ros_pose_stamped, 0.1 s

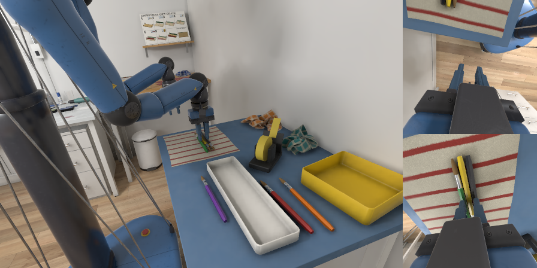R 435 63 28, 0 0 -100, 100 4 0, 20. L 350 290 82, 0 -17 -98, -100 -4 1, 29. Base. Camera 275 -688 397, 18 89 -42, 97 -24 -10
right_pose: {position: {x: 0.4353, y: 0.0633, z: 0.0277}, orientation: {x: -0.694, y: -0.720, z: -0.002, w: 0.000}}
right_gripper: {position: 0.0203}
left_pose: {position: {x: 0.3503, y: 0.2904, z: 0.0821}, orientation: {x: 0.718, y: -0.691, z: 0.060, w: 0.062}}
left_gripper: {position: 0.0293}
base: {forward: 0.0000, left: 0.0000, turn_left: 0.000}

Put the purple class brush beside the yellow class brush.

right_pose: {position: {x: 0.4353, y: 0.0634, z: 0.0325}, orientation: {x: -0.694, y: -0.720, z: -0.002, w: 0.000}}
right_gripper: {position: 0.0273}
